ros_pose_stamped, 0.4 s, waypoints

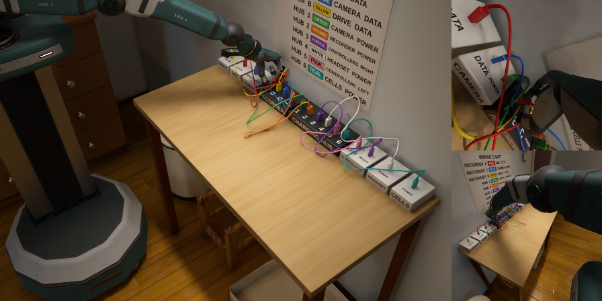R 408 722 53, 44 4 -90, -9 100 0, 5, tips 18 32 106, 18 60 108, 7 45 63. Base. Camera 1348 -63 897, -62 38 -68, 56 83 -5
pose: {position: {x: 0.4082, y: 0.7218, z: 0.0534}, orientation: {x: -0.044, y: 0.973, z: 0.011, w: 0.226}}
gripper: {position: 0.0051}
thumb: {thumb_x: 0.0175, thumb_y: 0.0324, thumb_z: 0.1062}
index: {index_x: 0.0180, index_y: 0.0603, index_z: 0.1079}
middle: {middle_x: 0.0066, middle_y: 0.0447, middle_z: 0.0630}
base: {forward: 0.0000, left: 0.0000, turn_left: 0.000}

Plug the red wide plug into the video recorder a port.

pose: {position: {x: 0.4043, y: 0.7209, z: 0.0505}, orientation: {x: 0.000, y: 0.979, z: 0.033, w: 0.201}}
gripper: {position: 0.0000}
thumb: {thumb_x: 0.0185, thumb_y: 0.0394, thumb_z: 0.1032}
index: {index_x: 0.0200, index_y: 0.0512, index_z: 0.1039}
middle: {middle_x: 0.0066, middle_y: 0.0447, middle_z: 0.0628}
base: {forward: -0.0009, left: 0.0000, turn_left: 0.000}
